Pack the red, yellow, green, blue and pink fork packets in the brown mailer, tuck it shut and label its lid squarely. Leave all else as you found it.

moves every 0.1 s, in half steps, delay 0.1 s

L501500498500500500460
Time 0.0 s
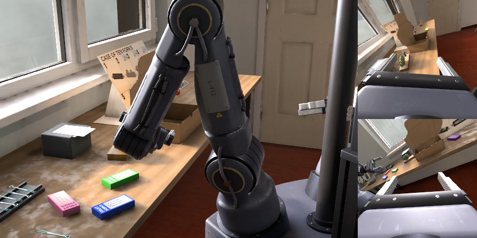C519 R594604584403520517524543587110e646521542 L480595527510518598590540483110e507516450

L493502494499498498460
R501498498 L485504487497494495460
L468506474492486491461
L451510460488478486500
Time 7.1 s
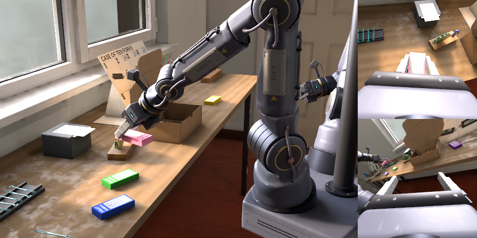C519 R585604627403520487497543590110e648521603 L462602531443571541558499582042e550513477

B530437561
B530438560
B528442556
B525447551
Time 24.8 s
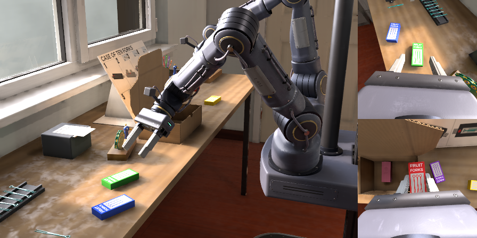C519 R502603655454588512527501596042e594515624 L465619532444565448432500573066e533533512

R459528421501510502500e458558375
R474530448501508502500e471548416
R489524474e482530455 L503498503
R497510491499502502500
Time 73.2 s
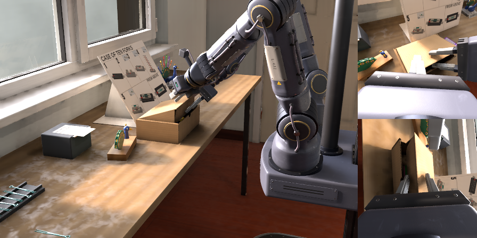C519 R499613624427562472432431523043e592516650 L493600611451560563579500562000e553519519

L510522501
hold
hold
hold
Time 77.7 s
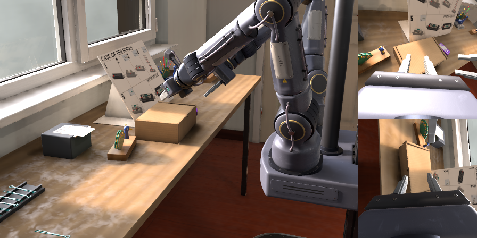C519 R516599630427563472432431523052e620515660 L487596604460557572573473562035e558517520

L448498451524488474500
L448502451524490476500
L446504451524490476500
L445504452524488476500
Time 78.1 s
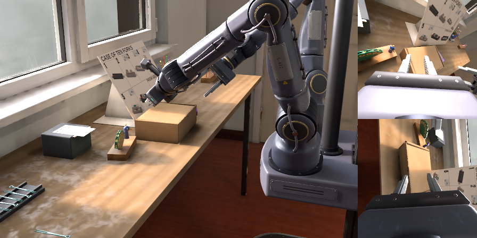C519 R516599630427563472432431523052e620515660 L475596594465551579561449560035e553519520

L445506452524488476500
L446508451524490476500
L446508451524490476500
L446508451524488476500
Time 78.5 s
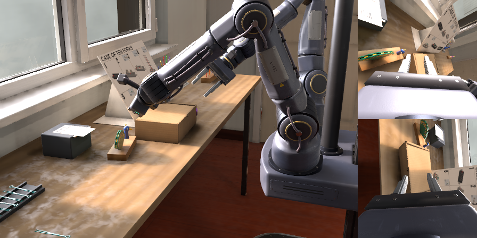C519 R516599630427563472432431523052e620515660 L463598584467543584545429554035e543523520

L447508453524488476500
L445508452526490474500
L445508452526490474500
L444508450524488476500
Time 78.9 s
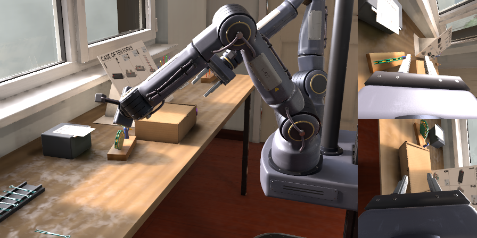C519 R516599630427563472432431523052e620515660 L451600574468534589526413542035e533530519

L446506451524488476500
L446504451524488476500
L443502452524488476500
L450500458521490477500
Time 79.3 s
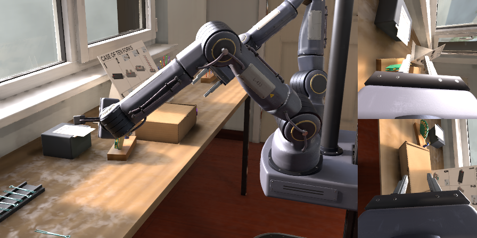C519 R516599630427563472432431523052e620515660 L439602563466524591506404528035e523540516

L462498466518492482500
L477498479511494491500
L490496491505498497500
hold
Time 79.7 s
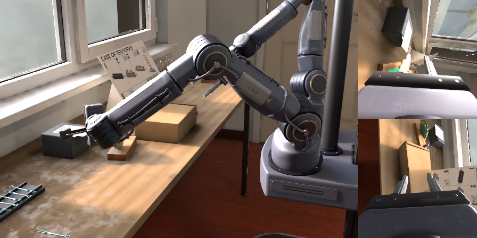C519 R516599630427563472432431523052e620515660 L431602557464518591494402517035e517547514

hold
hold
L502498501
hold
R501498502
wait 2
L498506506
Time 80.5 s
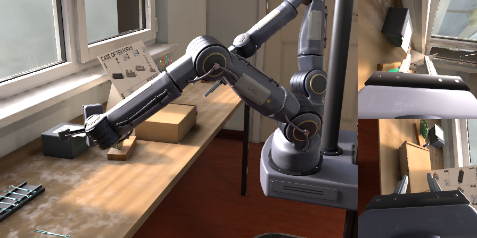C519 R515599630427563472432431523052e620515660 L431602557464518591494402517035e517548514

L494518513
L488534526
L485544535
L482546540500502500500
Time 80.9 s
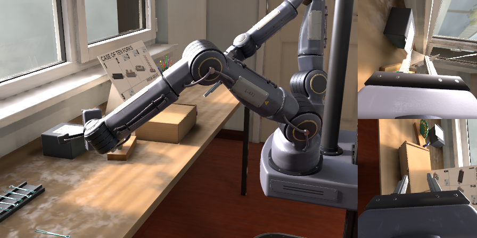C519 R516599630427563472432431523052e620515660 L429607560464518592493402517035e515551515

L482542540
L484528539
L488512534500500500465
L492502527
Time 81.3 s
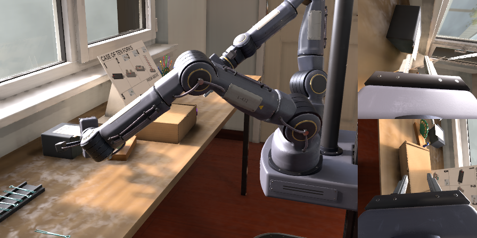C519 R515599630427563472432431523052e620515660 L425615569465518592494402517035e509558518

L495500517
L498500508
hold
hold
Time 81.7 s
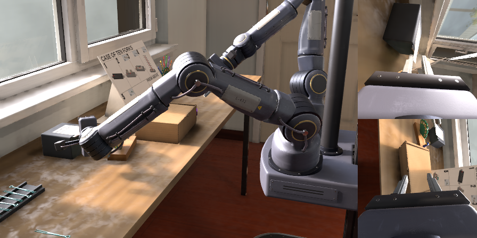C519 R516599630427563472432431523052e620515660 L424616572465518592494402517015e508559520

hold
hold
hold
R503490509497500497460 L504486501503500497500
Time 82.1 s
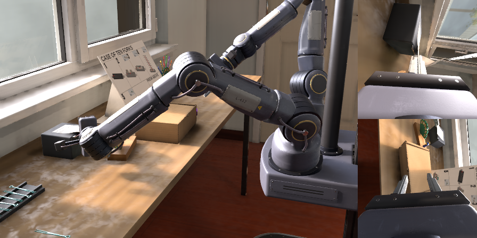C519 R516599630427563472432431523052e620515660 L424615572465518592493402517000e508559520

R505478518490502493460 L506472500507500492500
R512462531483504487460 L511454499511498484500
R515452542479504479500 L513438500514498481500
R505450547476504476460 L527424508510498486500
